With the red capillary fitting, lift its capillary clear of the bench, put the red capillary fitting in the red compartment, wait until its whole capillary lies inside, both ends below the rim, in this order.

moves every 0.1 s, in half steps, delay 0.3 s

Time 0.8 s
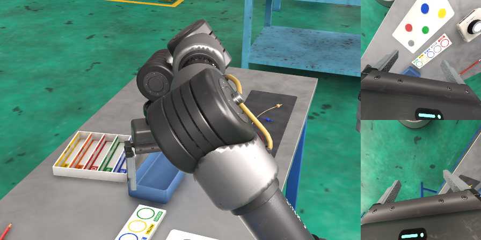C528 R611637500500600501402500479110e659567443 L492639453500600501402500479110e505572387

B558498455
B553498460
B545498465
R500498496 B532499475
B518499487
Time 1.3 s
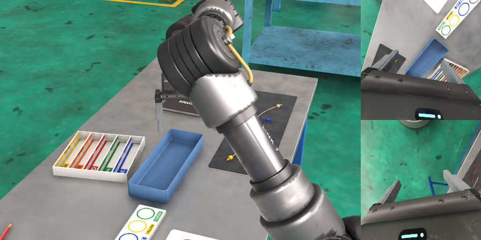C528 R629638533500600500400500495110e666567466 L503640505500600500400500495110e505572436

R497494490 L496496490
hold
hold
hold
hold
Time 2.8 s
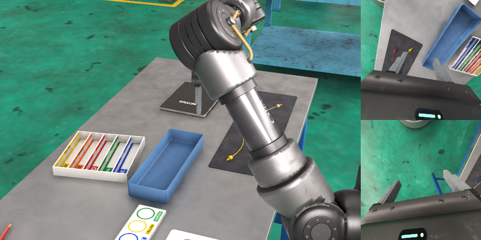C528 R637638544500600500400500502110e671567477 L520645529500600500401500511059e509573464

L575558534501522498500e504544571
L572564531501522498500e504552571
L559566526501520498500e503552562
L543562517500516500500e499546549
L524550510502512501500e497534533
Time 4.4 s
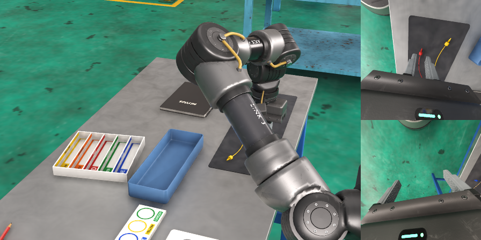C528 R637638544500600500400500502110e671567477 L550675542500600500410500543023e511593494

L499524497
L500512500
L500508500
hold
hold
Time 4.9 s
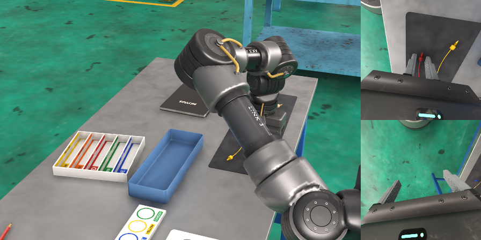C528 R637638544500600500400500502110e671567477 L550683542500600500410500543023e511597496

L500498500500498500496
hold
L502500501500500500500
hold
L500500500500500500496
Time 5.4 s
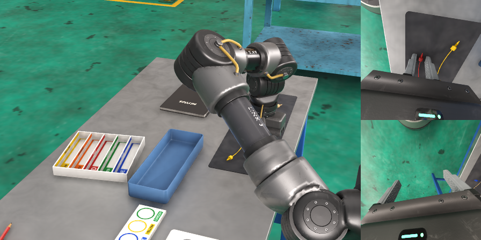C528 R637638544500600500400500502110e671567477 L550683542500600500410500543023e510597497

hold
L501498498500500500496
hold
L500500500500500500497
hold
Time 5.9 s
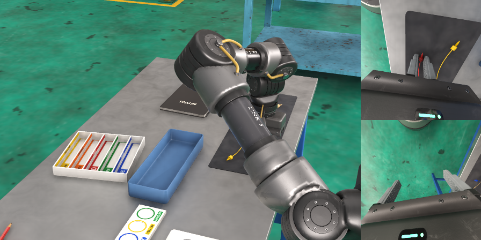C528 R637638544500600500400500502110e671567477 L550683542500600500410500543011e510597497

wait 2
L500488500
L498472499
L492452499
L482438497
L458434492
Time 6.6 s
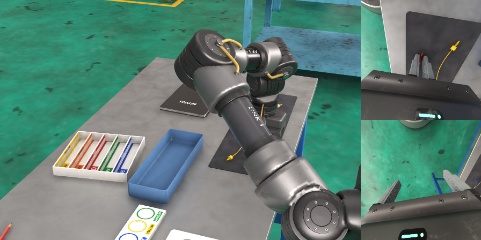C528 R637638544500600500400500502110e671567477 L550682542500600500410500543009e511597496

L431438489497500501500e487462452
L411452486e485468453
L403466484497502503500e485470453
L399476483497502503500e484480459
L396482484495502502500e485488468
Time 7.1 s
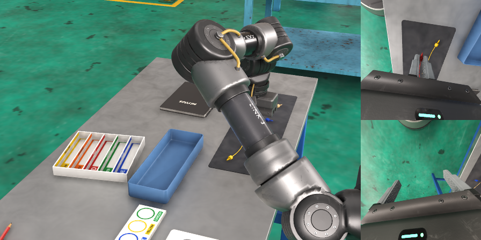C528 R637638544500600500400500502110e671567477 L539666541500600499410500543009e508587485

L395488483494502504500e493486474
L395492483e497486480
L395492483496500505500e494496487
L393494483494502504500
L393500483494502504500e503500503
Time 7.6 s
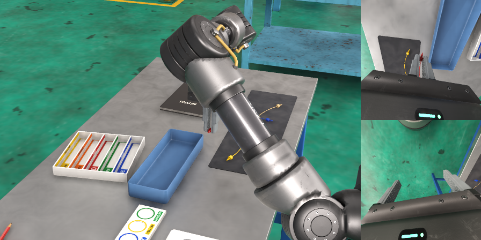C528 R637638544500600500400500502110e671567477 L511661536498600495410501544009e504583476

L395504483494502504500e507500509
L395502483496500505500e506506517
L395504483496500505500e501516524
L392508484496502505500e498526532
L394510485496502505500e495534539
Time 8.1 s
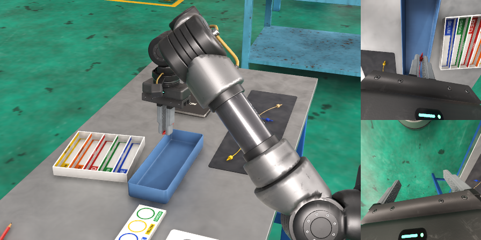C528 R637638544500600500400500502110e671568477 L485660532497600491411501545009e504583476

L396514486496502505500e492542542
L400518486496502505500
L411522486
L427526488497500503500
L451526493
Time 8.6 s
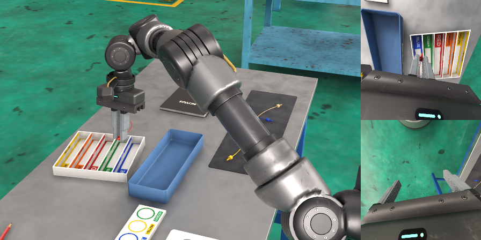C528 R637638544500600500400500502110e671568477 L457662528494599488411501546009e503591484

L473522498
L490512498
L498504499
hold
hold
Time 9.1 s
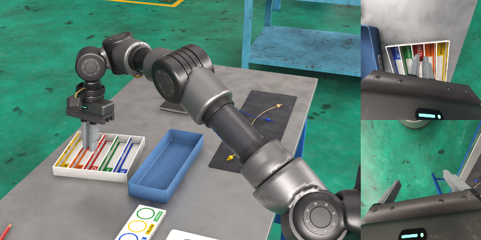C528 R637638544500600500400500502110e671567477 L441668525493599485411500546009e499602491

L509512499
L517522500
L513528501500498500500
L504528500500492500500
L500522500500482500500
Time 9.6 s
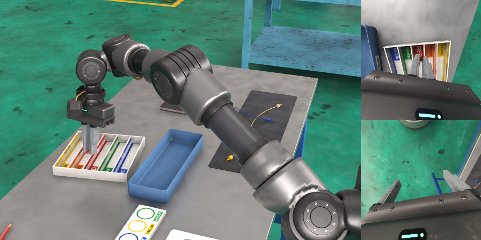C528 R637638544500600500400500502110e671568477 L442670525492599485411500546009e498602490

L500512500500476500500
L502506501500474500500
L503506499500474500500
L500506500500476500500
L498508499503480499500
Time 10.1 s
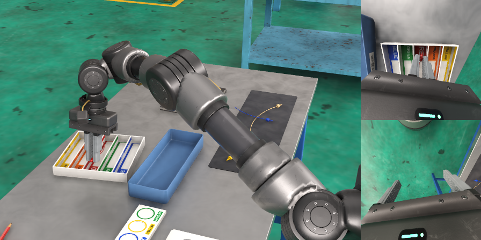C528 R637638544500600500400500502110e671568477 L443676525494599484406500534009e496604490

L498510499505488498500
L501512498510496497500
L501518498514500497500
L501520498516500498500
L500518500513500499500
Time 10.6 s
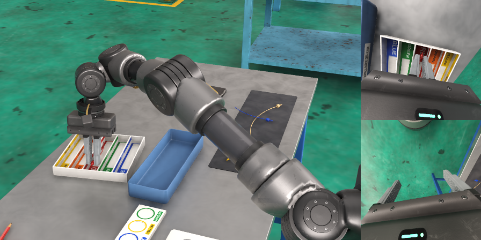C528 R637638544500600500400500502110e671568477 L442679525498599487401500517009e494607489

L501512503512500498500
L502506501507500499500
hold
hold
L502500501500500500503
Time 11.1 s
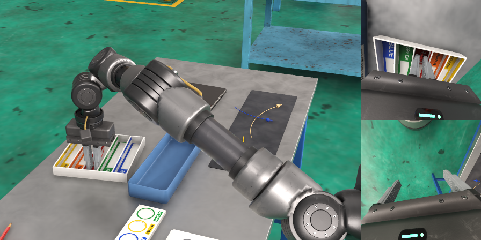C528 R637638544500600500400500502110e671568477 L443683525500600498401500517009e486606479

hold
L500500500
L500492500
L500480500
L500462500
